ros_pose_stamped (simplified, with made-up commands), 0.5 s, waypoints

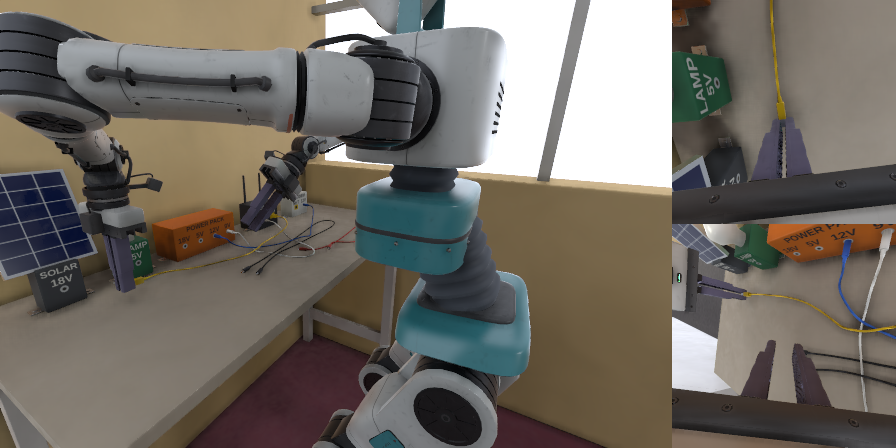R 452 35 112, 17 70 -69, 1 -71 -71, 24. L 549 299 37, 3 0 -100, -100 -4 -3, 6. Base. Camera -94 585 352, 46 -84 -30, -87 -48 2
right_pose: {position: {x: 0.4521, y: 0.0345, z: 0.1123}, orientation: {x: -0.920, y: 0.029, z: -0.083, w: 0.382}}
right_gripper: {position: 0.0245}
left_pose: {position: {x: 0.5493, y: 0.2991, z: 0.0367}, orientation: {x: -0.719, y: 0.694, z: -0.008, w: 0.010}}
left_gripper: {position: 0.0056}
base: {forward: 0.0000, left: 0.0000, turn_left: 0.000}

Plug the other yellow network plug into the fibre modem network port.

right_pose: {position: {x: 0.4521, y: 0.0345, z: 0.1117}, orientation: {x: -0.920, y: 0.030, z: -0.082, w: 0.382}}
left_pose: {position: {x: 0.5273, y: 0.2115, z: 0.0682}, orientation: {x: -0.480, y: 0.865, z: -0.131, w: 0.071}}
left_gripper: {position: 0.0000}
